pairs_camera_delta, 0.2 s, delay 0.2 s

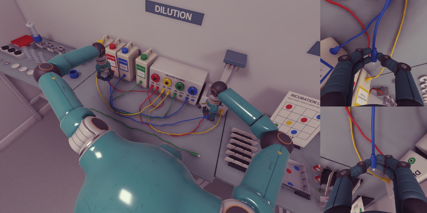R 274 56 892, 3 58 81, -17 -80 58, 8, tips 0 -13 144, 12 13 146, -12 12 146. L -354 -186 1025, -11 50 86, -84 42 -35, 9, tips 0 14 145, 12 -12 147, -12 -11 146. Base. Camera 784, 8 -64 -76

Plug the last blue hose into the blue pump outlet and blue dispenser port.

R: position x=+15 y=-6 z=+9 rotation rx=+2.2 ry=-10.0 rz=-11.9 grip=-8 thumb thumb_x=+0 thumb_y=+30 thumb_z=-18 index index_x=+0 index_y=-24 index_z=-12 middle middle_x=+0 middle_y=-25 middle_z=-13 | L: position x=+124 y=+35 z=-14 rotation rx=-0.7 ry=+9.7 rz=+11.8 grip=-9 thumb thumb_x=+0 thumb_y=-21 thumb_z=-10 index index_x=+0 index_y=+19 index_z=-9 middle middle_x=+0 middle_y=+17 middle_z=-8
